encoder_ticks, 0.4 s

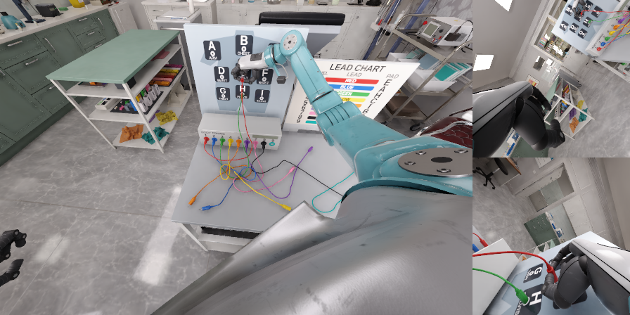R joints 54 44 -11 69 79 -68 -62, 638 -408 284, 48 3 -88, 58 74 34, 2, tips 17 35 106, 19 58 108, 6 46 62. L joints -9 21 29 128 63 -61 -45, 429 338 182, 55 -6 -83, -71 50 -50, 13, tips 18 -27 107, 17 -67 108, 7 -43 74. Torso joints 349. Base. Head -33 52. Camera 117 -41 598, 51 -34 -79, -55 -84 0
2665,2548,1922,2829,2942,1279,1344,2,17,35,106,19,58,108,6,46,62,1947,2281,2379,3504,2768,1357,1531,13,18,-27,107,17,-67,108,7,-43,74,349,0,0,2048,1669,2640

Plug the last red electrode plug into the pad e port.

2689,2544,1917,2799,2943,1271,1329,0,18,43,102,20,50,103,6,46,62,1947,2281,2379,3504,2768,1357,1531,12,18,-27,107,17,-67,108,7,-43,74,349,0,0,2048,1670,2640
